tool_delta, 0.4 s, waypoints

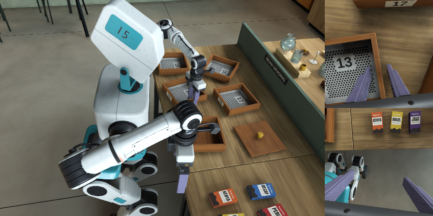R 83 747 469, 0 100 0, 2 0 -100, 128. L 203 1001 1068, 0 100 0, 43 0 -90, 41. Base. Camera 1029, 3 70 71, 100 -4 0

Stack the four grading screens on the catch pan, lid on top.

R500500500 L500500501500500500460 B500500500
